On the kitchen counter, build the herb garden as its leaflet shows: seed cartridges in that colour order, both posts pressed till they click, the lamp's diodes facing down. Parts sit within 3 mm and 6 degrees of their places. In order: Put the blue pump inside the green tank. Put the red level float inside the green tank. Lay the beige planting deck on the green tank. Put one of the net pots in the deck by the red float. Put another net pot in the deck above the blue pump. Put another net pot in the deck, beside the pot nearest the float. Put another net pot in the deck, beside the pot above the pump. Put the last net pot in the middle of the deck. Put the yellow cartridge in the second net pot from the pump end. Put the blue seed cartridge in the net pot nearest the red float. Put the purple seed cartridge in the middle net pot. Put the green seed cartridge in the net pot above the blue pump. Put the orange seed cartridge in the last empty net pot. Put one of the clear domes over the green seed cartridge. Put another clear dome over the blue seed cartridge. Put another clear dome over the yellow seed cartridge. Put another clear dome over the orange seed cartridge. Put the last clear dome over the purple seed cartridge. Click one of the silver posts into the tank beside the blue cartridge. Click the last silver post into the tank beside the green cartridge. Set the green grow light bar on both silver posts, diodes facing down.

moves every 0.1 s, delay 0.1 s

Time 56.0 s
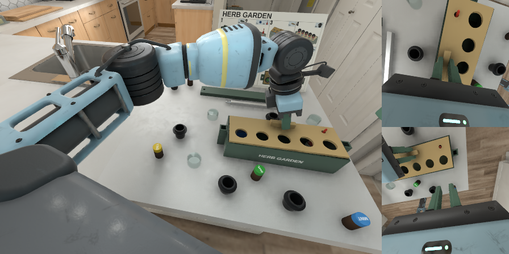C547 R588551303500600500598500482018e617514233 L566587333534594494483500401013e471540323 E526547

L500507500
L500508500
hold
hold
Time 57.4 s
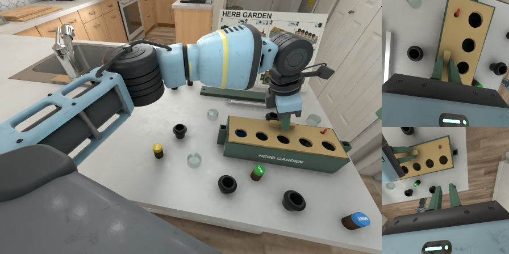C547 R588551303500600500598500482018e617514233 L566588333534594495482501402014e472541323 E526547

hold
hold
L500495500
L500491500499500499500
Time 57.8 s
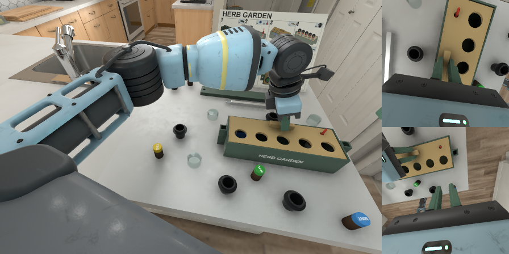C547 R588551303500600500598500482018e617514233 L566589333534594496482502402013e471541323 E526547

L500493500
hold
hold
hold
hold
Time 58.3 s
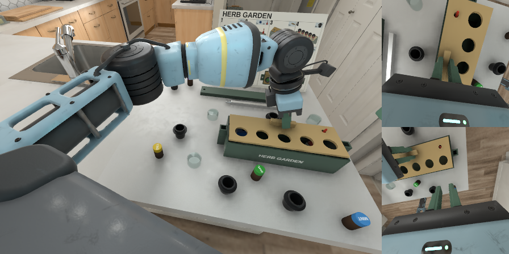C547 R588551303500600500598500482018e617514233 L566586333535593495482502402013e471540324 E526547

hold
L500502499
L500504499
L500505500
L500505500
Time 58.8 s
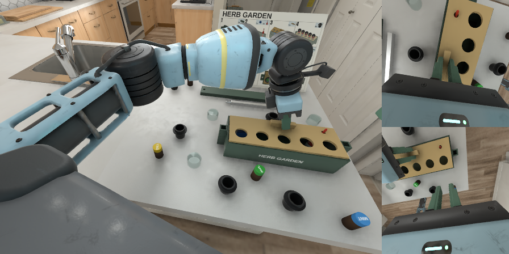C547 R588551303500600500598500482018e617514233 L566587333535593495482502402013e471541324 E526547

L500507500500500500500
L500507500
hold
hold
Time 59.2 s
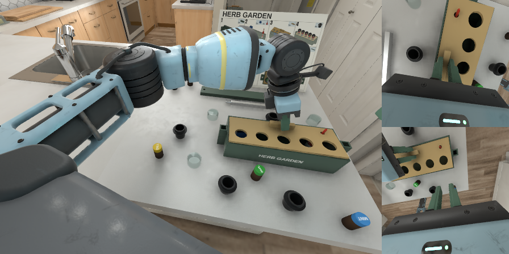C547 R588552303500600500598500482018e617514233 L566588333535593493482499402014e471542323 E526547

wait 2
L500500500505501499500e497494502
L500497500507501499500
L500497500
hold
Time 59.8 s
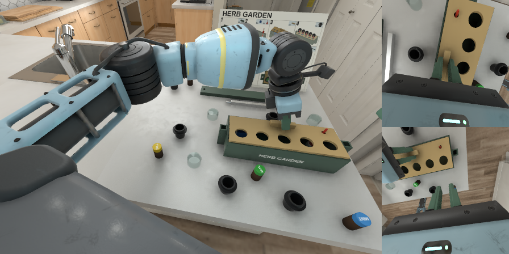C547 R588551303500600500598500482018e617514233 L566587332536593497482504402014e470539324 E526547

hold
hold
hold
L499500501
L499499501
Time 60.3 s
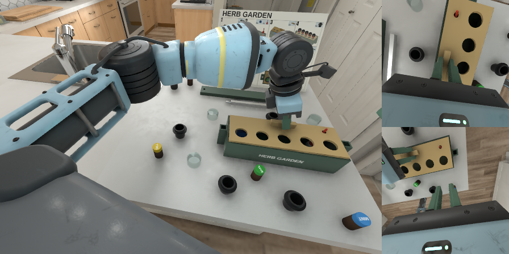C547 R588551303500600500598500482018e617514233 L566587332536593498481505402014e470539324 E526547

L500498501500500500500
hold
hold
hold
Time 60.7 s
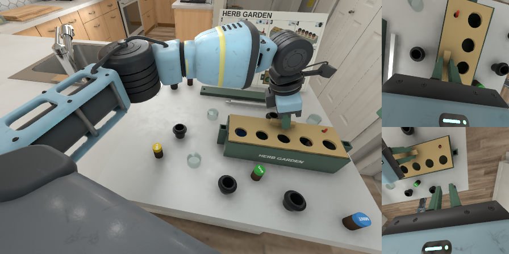C547 R588551303500600500598500482018e617514233 L566586333536593498481505402013e470539324 E526547

hold
L500499499498500501500
L500498499496500501500
hold
hold
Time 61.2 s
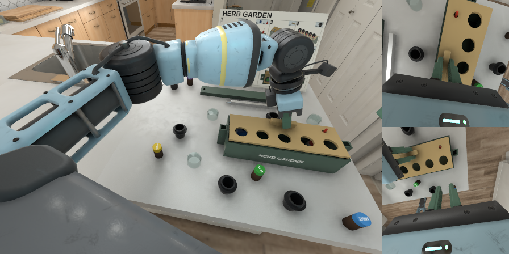C547 R588551303500600500598500482018e617514233 L566586333535593495481502402013e471539323 E526547

hold
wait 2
L500498500501500498500
L500497500502500497500
L500497500502500497500
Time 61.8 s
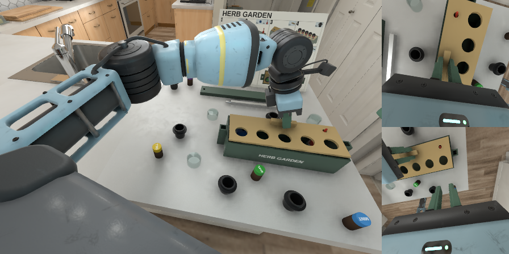C547 R588551303500600500598500482018e617514233 L566586333537593496482503402013e470539324 E526547

L500498500502500498500
L500500500
L500501500
L499501499
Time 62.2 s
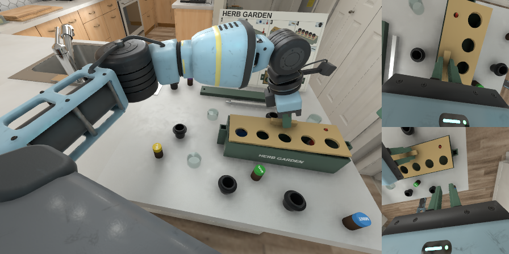C547 R588551303500600500598500482018e617514233 L566585333539592498482506402013e468539324 E526547

L498501499
L498501500499500500500
L499502500497500500500
L500503500496500500500
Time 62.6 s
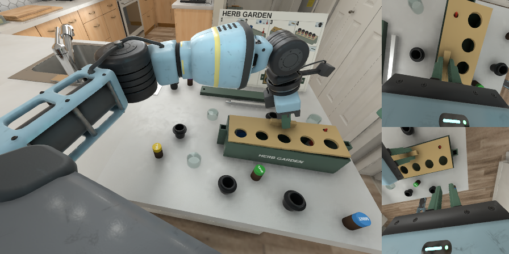C547 R588551303500600500598500482018e617514233 L565586332539592497482505402013e468540325 E526547

L500504500497500501500
L500503500
L500502500
L500501501
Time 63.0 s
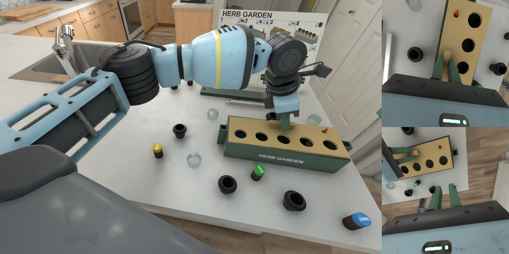C547 R588551303500600500598500482018e617514233 L566587332538592494481501402013e469541324 E526547

L500501501500500501500
L500502500
L500502500500500501500
L500502500500500501500
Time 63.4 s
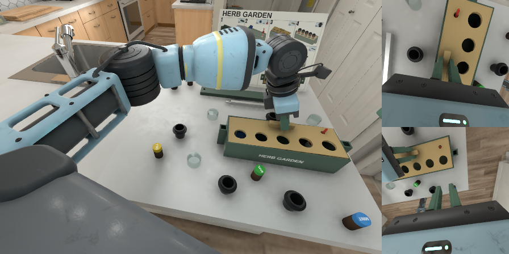C547 R588551303500600500598500482018e617514233 L566588333537593494481501402013e469541324 E526547

L500502499500500501500
hold
hold
hold
hold
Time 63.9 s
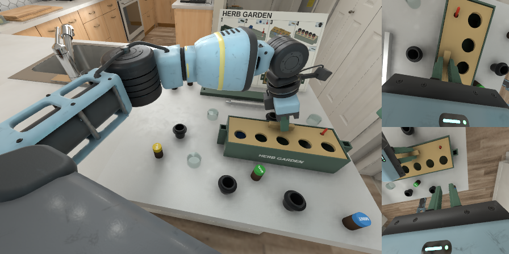C547 R588551303500600500598500482018e617514233 L566589332536593494481501402013e470541324 E526547

hold
R500500500500500500540 L501501500500500500515
R500500500500500500540
R500500500500500500536 L500500500
hold
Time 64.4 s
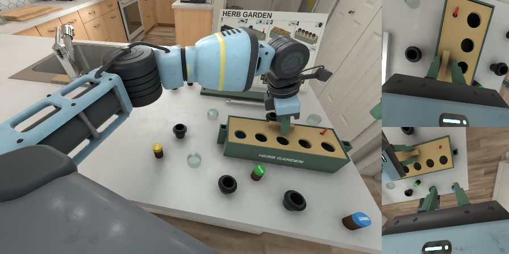C547 R588551303500600500598500482048e617514233 L566589332536593494481501402028e471542324 E526547

hold
hold
R499503505501500500500 L500495503
R496508513502500500500 L500486502
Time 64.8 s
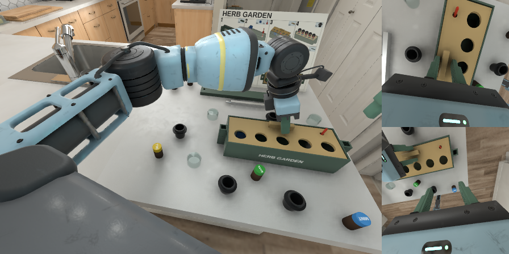C547 R588551303500600500598500482062e617514233 L566589332536593493481500402028e470542324 E526547

R492516523503500499500 L494477507501497500500
R488523533505500499500e488506521 L484474515500493501500e486482504
R486528540506500499500e485509526 L473478526500488501500
R486528543506500499500e483512527 L465488534500484501500
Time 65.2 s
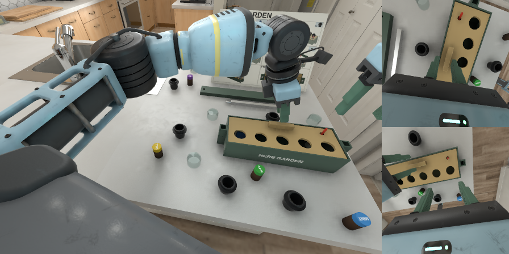C547 R584559315501600506598500483062e614516239 L561579337536593497489501401028e468536325 E526547

R485529543506500499500e482514527 L461497538500482501500
R485529542507500499500e480514527 L460500539500482502500
R486528542507499499500 L460499539499482502500
R486529542507499499500 L460500539499481501500
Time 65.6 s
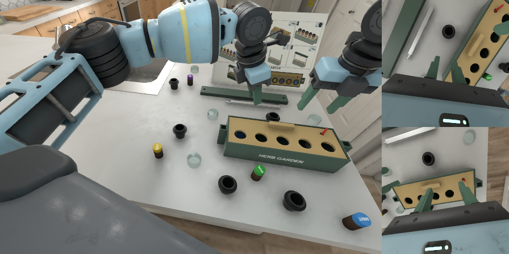C547 R578572333502599514599500483062e606522251 L544578353533594506516501401028e454533328 E526547

R486530541507500499500 L460500539500481501500
R486532540506500499500 L459500538499482502500
R489530533505500499500 L459500538499482502500e480496501
R493525521504500499500 L460500538499482501500e483496501
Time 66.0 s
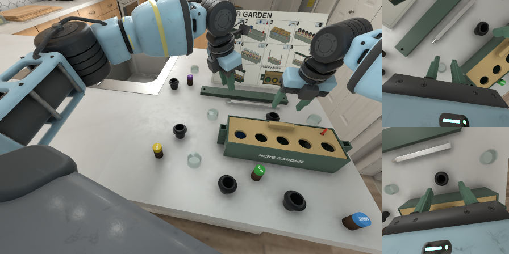C547 R572585350503597522599501484062e594530262 L526578370528595514543500410028e443534330 E526547

R497516510503500499500 L460500538499481501500e484498500
R499508503 L460501538499481502500e489500500
R500501501 L460500538499482502500e491500499
L460499538499482501500e494499499
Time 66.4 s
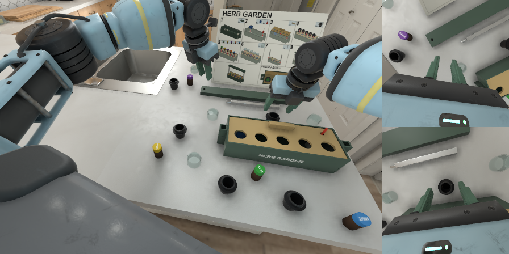C547 R570591354504597525599500484062e589535266 L508578387522596519566500425028e436533330 E526547

L459501538499481501500e499498500
L459503538499481501500
L462511535499483501500
L466523531499485501500
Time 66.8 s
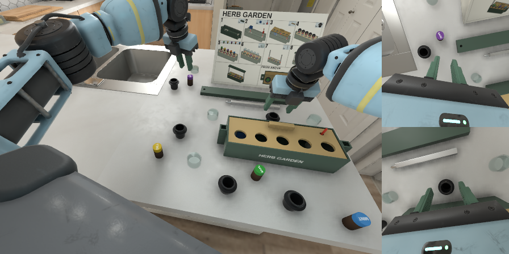C547 R570591355504597526599500484062e590535266 L490579403515596523585500447028e435533330 E526547

L476529523500489501500
L489528512500494500500
L497521504
L500510501
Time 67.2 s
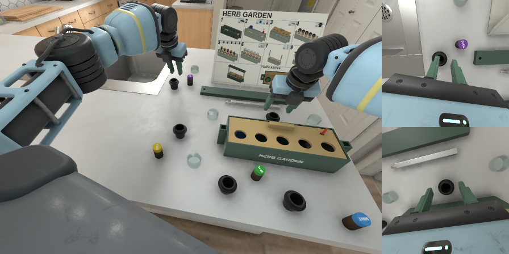C547 R570591355504597526599500484062e590535266 L481590411511597523591500459028e439539331 E526547

hold
hold
hold
R500506500
R499512501
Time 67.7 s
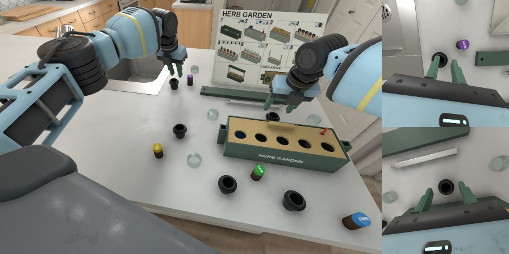C547 R570591355504597526599500484062e590535266 L482592411511597523591500459028e439540331 E526547

R499516501
R500514500
R500509500
hold
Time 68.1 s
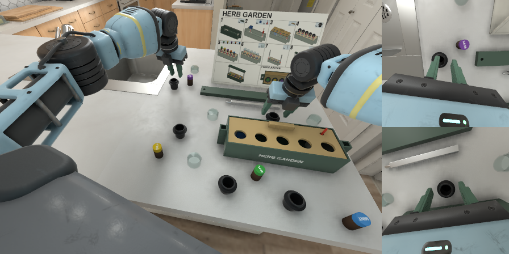C547 R570597355504597526599500484062e589538266 L482592411511597523591500459028e439540331 E526547

hold
hold
hold
R500500499500500500460
R500500499500500500460
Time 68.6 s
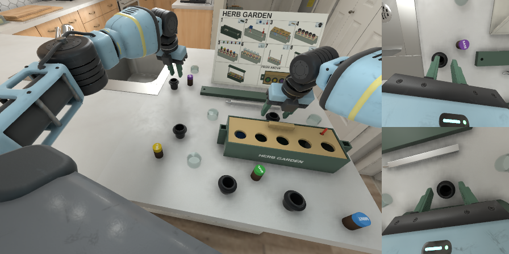C547 R570598355504597526599500484061e589539266 L482592411511597523591500459028e439540331 E526547

R500500500500500500460
R500500501500500500460
R500500500
hold
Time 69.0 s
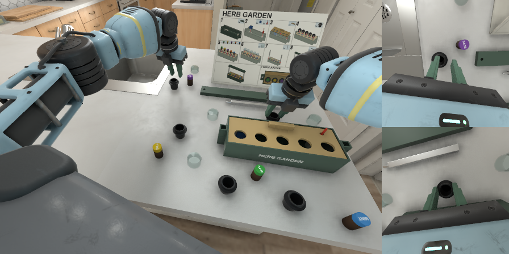C547 R570598355504597526599500484034e589539266 L482592411511597523591500459028e439540331 E526547

R500494500
R500483500e499488500
R502468497500499500500e503480496
R505456491500498500500e509476492
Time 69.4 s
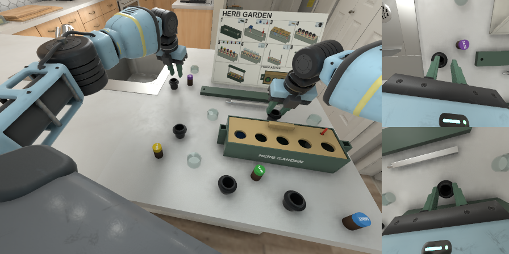C547 R570592354504597526599500484034e589536266 L482592411511597523591500459028e439540331 E526547

R511455480500497500500e522476482
R517466467500495500500e535480472
R523479458500493501500e542486465
R526489453499492501500
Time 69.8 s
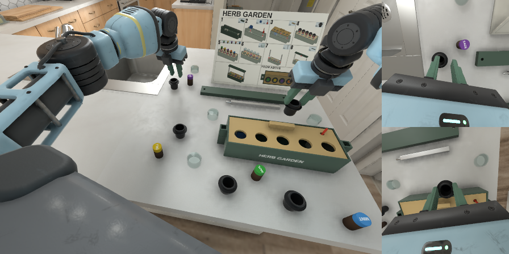C547 R576576344503596527599500490034e599526258 L482592411511597523591500459028e439540331 E526547

R527497451499491500500
R526501451499491500500
R523503457500492500500
R517507469500494500500e520502469
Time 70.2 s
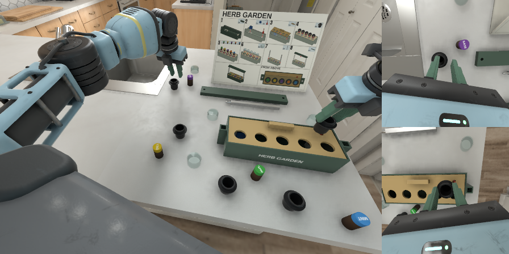C547 R587574323499596526600500503034e617526239 L482592412511597523591500459028e439540331 E526547

R509509482499497500500e510501483
R503504493
hold
hold
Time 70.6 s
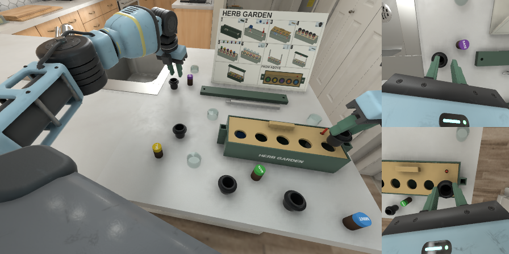C547 R591576316498597526600500507034e622526230 L481591411511597523591500459028e439540331 E526547

hold
hold
R499506499 L499501500500500501534
R499511498500500501500 L497503501
R499511498 L495504502
